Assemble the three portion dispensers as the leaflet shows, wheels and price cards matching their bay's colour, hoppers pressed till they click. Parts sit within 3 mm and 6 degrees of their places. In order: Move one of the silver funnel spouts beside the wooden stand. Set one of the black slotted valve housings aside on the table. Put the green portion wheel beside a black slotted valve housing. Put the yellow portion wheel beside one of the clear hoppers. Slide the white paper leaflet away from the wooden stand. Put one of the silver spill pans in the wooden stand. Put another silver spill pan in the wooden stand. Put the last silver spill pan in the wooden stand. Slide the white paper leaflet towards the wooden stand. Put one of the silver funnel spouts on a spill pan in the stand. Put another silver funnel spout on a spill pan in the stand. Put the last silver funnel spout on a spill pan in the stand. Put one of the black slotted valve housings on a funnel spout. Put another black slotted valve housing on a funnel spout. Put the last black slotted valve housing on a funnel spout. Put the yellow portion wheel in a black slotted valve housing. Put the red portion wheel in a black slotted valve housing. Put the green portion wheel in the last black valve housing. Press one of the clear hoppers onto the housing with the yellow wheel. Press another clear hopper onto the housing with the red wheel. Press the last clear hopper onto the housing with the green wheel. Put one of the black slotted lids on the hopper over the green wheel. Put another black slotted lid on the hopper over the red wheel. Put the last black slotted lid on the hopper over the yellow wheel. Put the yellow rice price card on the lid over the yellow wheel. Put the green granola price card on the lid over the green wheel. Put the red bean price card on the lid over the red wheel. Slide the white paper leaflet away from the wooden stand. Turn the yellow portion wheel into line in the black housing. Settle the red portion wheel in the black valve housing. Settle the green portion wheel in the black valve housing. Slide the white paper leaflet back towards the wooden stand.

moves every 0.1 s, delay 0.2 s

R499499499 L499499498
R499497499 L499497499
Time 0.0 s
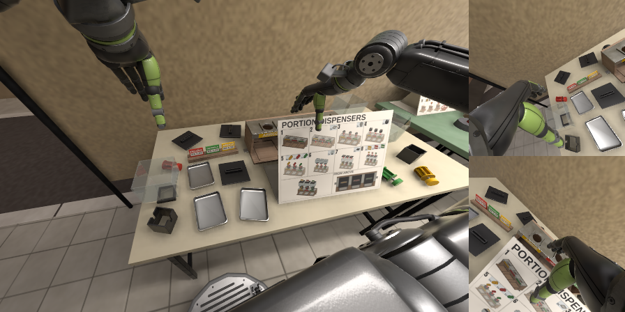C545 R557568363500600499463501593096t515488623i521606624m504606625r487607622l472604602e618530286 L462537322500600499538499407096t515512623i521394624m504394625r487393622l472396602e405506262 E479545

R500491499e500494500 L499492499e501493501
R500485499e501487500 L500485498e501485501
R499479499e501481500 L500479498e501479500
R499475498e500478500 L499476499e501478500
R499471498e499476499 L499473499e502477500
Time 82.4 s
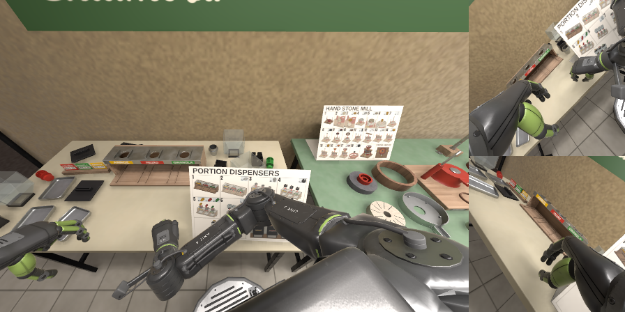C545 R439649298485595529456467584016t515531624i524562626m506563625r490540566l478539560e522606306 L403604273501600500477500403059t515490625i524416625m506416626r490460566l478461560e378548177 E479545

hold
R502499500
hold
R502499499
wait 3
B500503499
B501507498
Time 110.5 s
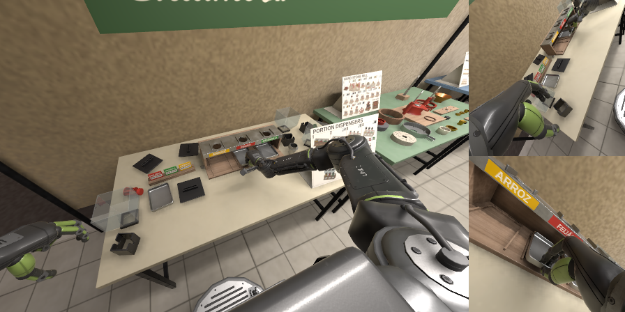C545 R519660397491592538471461587000t514540624i524552625m506554625r490543556l478542551e578573325 L403604273501600500477500403059t515490625i524416625m506416626r490460566l478461560e378548176 E479545

R501499499
R501499499
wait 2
R501498499
R502497499499501500500
R502498500
R501500500500500500500
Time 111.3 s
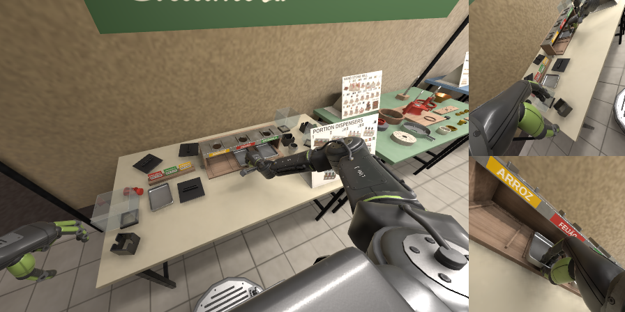C545 R519661397491592537471462588000t514540624i524552625m506554625r490543556l478542551e577574325 L403604273501600500477500403059t515490625i524416625m506416626r490460566l478461560e378548176 E479545

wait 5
R501500499t502509497i498495498m500495497
Rt500499500i500499500m500499500
Rt500498500i500502500m500502500
Rt500495500i500504500m500504500
Rt500493500i500508499m500506499r500499502l500499501
Rt501491501i500508499r500500504l501498505
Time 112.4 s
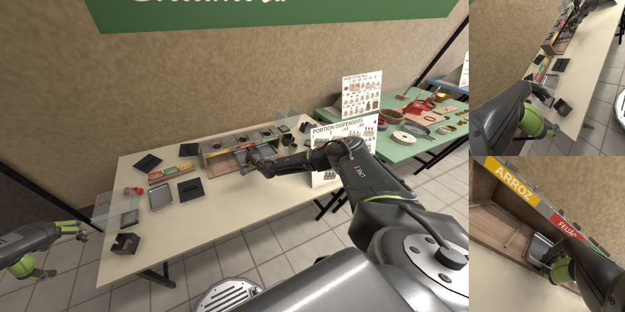C545 R519661397491592537471462588000t514539623i524554626m506555626r490543556l478542551e577574325 L403604273501600500477500403059t515490625i524416625m506416626r490460566l478461560e378548177 E479545

Rt501490502i500505500r500499504l500499504
Rt501496501i500501500r500497504l501498504
R500498500t500501500r500498504l500499504
Rt500503500i500499500r500498504l501499504
Rr500500502
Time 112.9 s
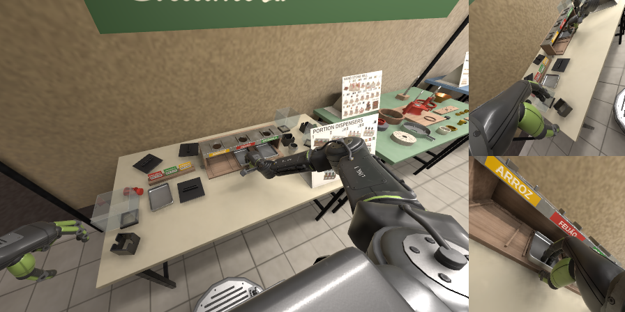C545 R519661397491593537471462588017t515530624i524562625m506561625r490541561l478540555e577574325 L403604273501600500477500403059t515490625i524416625m506416626r490460566l478461560e378548177 E479545

Rr500500502
hold
R500494499r500500502l500500501
R500485499e503488502
R495476496e504482503
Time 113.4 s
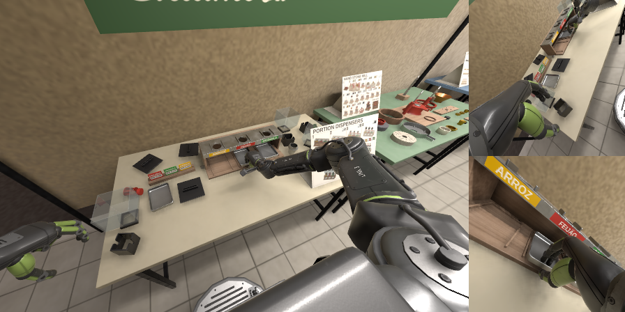C545 R519661397491592537471462588013t515533624i524561625m506561625r490540565l479539559e577574325 L403604273501600500477500403059t515490625i524416625m506416626r490460566l478461560e378548177 E479545

R485471489500499500500e502480504
R473477482499498500500t500498500i500502500m500502500
R462487476499498500500
R455495472499497500500e478499508
R452498470499497500500e471501509
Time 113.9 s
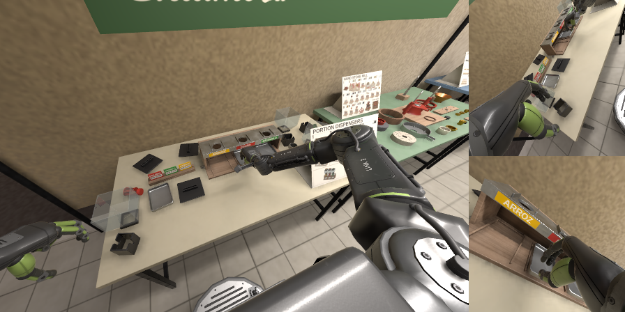C545 R510650391490593536470462588015t515532624i524562625m506562625r490540566l479539560e578566327 L403604273501600500477500403059t515490625i524416625m506416626r490460566l478461560e377548177 E479545

R453497470499497500500e469503508
R453496470499497500500e470504506
R454496470499497500500e467505505
R455497470499498500500e465507503
R454497470499498500500e462505502
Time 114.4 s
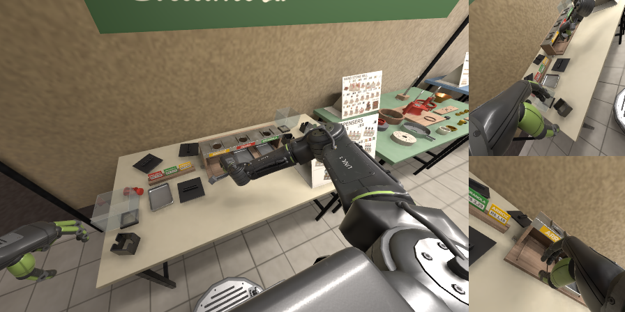C545 R484648375488593534465464586017t515531624i524563625m506563625r490540566l479539560e564567331 L403604273501600500477500403059t515490625i524416625m506416626r490460566l478461560e378548177 E479545

R454497470499497500500e461506500
R455497471499497500500e461508497
R455497471499497500500e460507495
R455496471500497500500e458507492
R454496470499497500500e459507490
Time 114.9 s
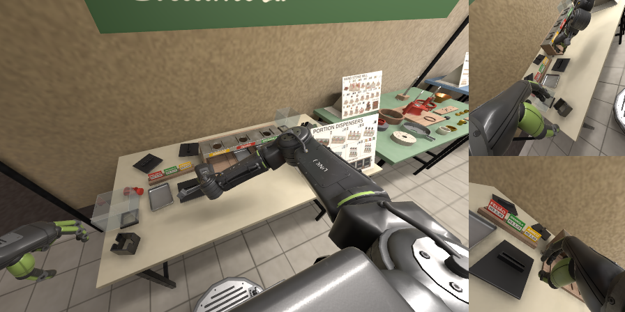C545 R459647358487594532461466585017t515531624i524563625m506563625r490540566l479539560e543570331 L403604273501600500477500403059t515490625i524416625m506416626r490460566l478461560e378548177 E479545

R454497470499497500500e459507487
R455497470499497500500e458507484
R455496470e463511481
R457497472500498501500e469523477
R466502477500498501500e478529477
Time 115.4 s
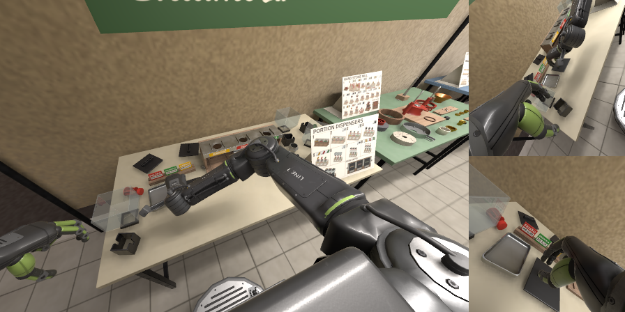C545 R433646342486594530456467584017t515531624i524563625m506563625r490540566l479539560e521574325 L403604273501600500477500403059t515490625i524416625m506416626r490460566l478461560e378548177 E479545

R478510485500498500500e486527479
R490514493e493522484
R497511498e498515490
R501506499500500501500e500509495
R502501499
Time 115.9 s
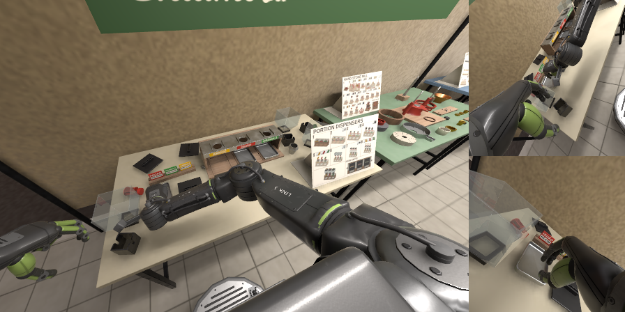C545 R419650333485595529454468583017t515531624i524563625m506563625r490540566l479539560e511586314 L403604273501600500477500403059t515490625i524416625m506416626r490460566l478461560e378548177 E479545

hold
R501499500
hold
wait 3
R501508499e499510493
R501518500500501501500e499520486
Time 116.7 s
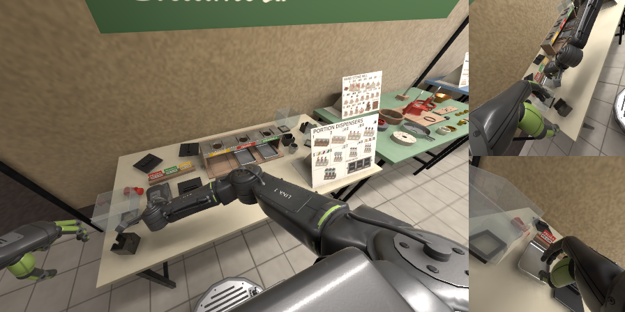C545 R419651333485595528454468583017t515531624i524563625m506563625r490540566l479539560e511589313 L403604273501600500477500403059t515490625i524416625m506416626r490460566l478461560e378548177 E479545

R501524499e499522483
R502522500501501500500t500505500i500495500m500496500e498520483
R502516500e499515486
R501510499t500505500i500495500m500496500e499510490
R501504499t500505500i500495500m500496500
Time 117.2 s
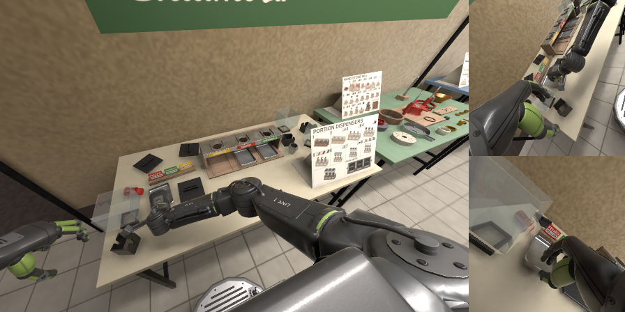C545 R419661333485595529455467583016t515532624i524562625m506563625r490540566l479539560e511597307 L403604273501600500477500403059t515490625i524416625m506416626r490460566l478461560e378548177 E479545

Rt500502500i500495500m500496500
Rt500498500i500495500m500496500
Ri500495500m500496500
Ri500499499m500496500
Ri499500499m500495500
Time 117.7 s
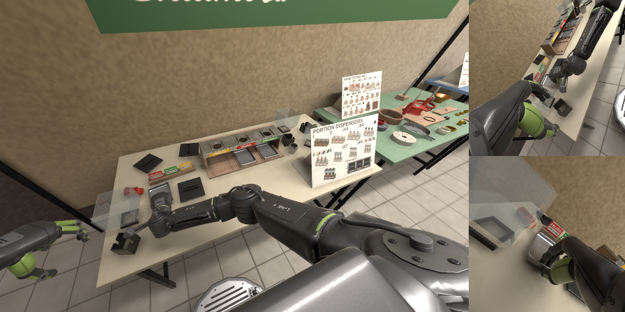C545 R419663333485594529455467583002t515538624i524554626m506556625r490540566l479539560e511600305 L403604273501600500477500403059t515490625i524416625m506416626r490460566l478461560e378548177 E479545

Rt501506498i498496498m500498498r500500499l500501499
Rt501514496i498492498m500496497r500500497l501500497
Rt502520492i498489496m499494495
Rt502518493m499493496r500500497l501500497
R501497500i497489496m499492496r500500497l501500497
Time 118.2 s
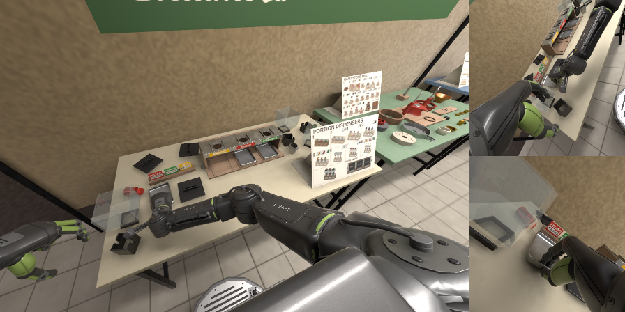C545 R419664333485594529455467583000t515538623i523552625m506553625r490540565l479539559e511600304 L403604273501600500477500403059t515490625i524416625m506416626r490460566l478461560e378548177 E479545

R501489500t502516494r500500497e503501501
R503479500r500500497l500500498e508502504
R513472500r500500497l500500498
R526468502
R540477503501501501500r500501498l500501498
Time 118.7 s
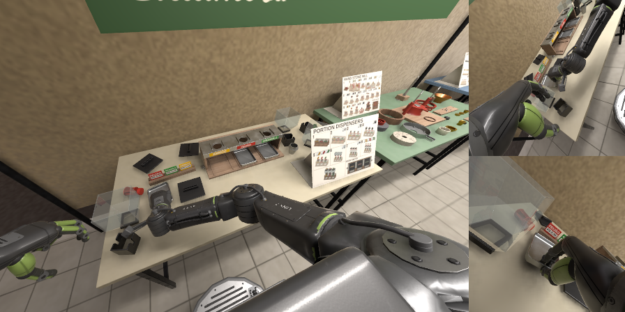C545 R420659333485595529455467583000t515539623i524552626m506553625r491540560l480539555e513600305 L403604273501600500477500403059t515490625i524416625m506416626r490460566l478461560e378548177 E479545

R551487504501502501500e546500519
R556493504e549499516
R556494504501501500500r499501499l500501499e550498513
R556495503501502500500e550497509
R556494503501502500500e551495506
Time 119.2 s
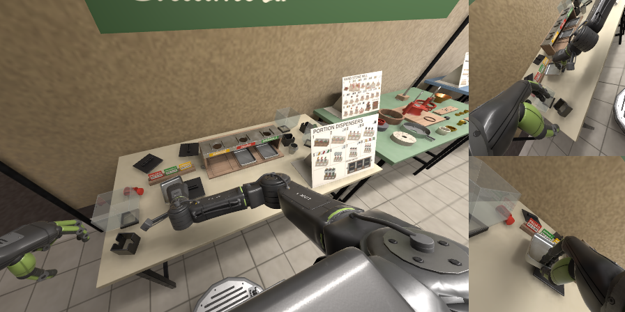C545 R444649335485594530457466584000t515539623i524551626m506553625r491540558l479540552e541600317 L403604273501600500477500403059t515490625i524416625m506416626r490460566l478461560e378548177 E479545

R557494503r500501499l500501499e552492503
R556495503501501500500e552490500
R556494503501502501500e552487497
R555494504i497489495r500502499e551484494
R554496510501502500500e550481491
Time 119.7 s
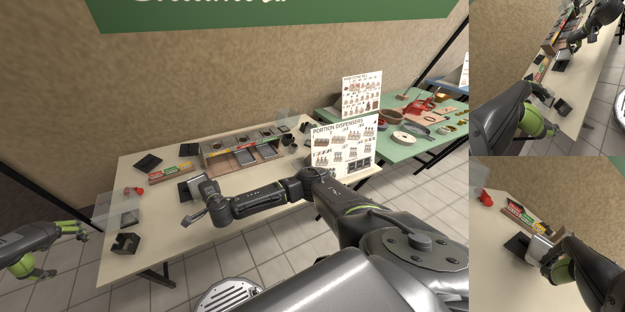C545 R472647337485594532459465584000t515539623i524551626m506553625r490542556l478542551e564596319 L403604273501600500477500403059t515490625i524416625m506416626r490460566l478461560e378548177 E479545

R549499518e544481489
R530505532501502500500e525486495
R510511544501502501500e502493503
R493513549501502501500e486499509
R484514549e476504511
